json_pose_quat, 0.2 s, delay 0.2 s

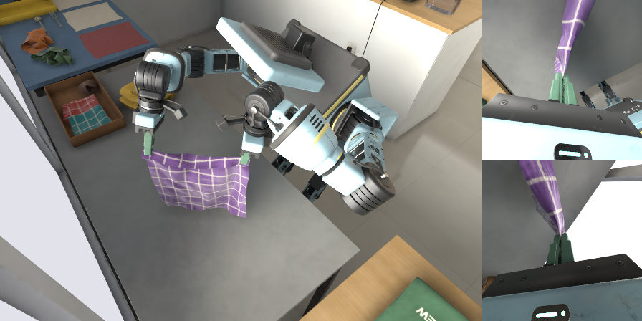R 672 -23 297, 37 18 -91, 57 73 38, 2. L 474 162 299, 15 -14 -98, -66 -75 1, 2. Base. Camera 814 615 954, -38 -53 -76, -81 59 0
{"right": {"position": [0.672, -0.023, 0.297], "rotation": [0.146, 0.336, 0.918, 0.152], "gripper": 0.002}, "left": {"position": [0.474, 0.162, 0.299], "rotation": [0.040, 0.932, -0.348, 0.095], "gripper": 0.002}, "base": [0.000, 0.000, 0.000]}

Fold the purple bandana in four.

{"right": {"gripper": 0.003}, "left": {"position": [0.474, 0.163, 0.299], "gripper": 0.003}}
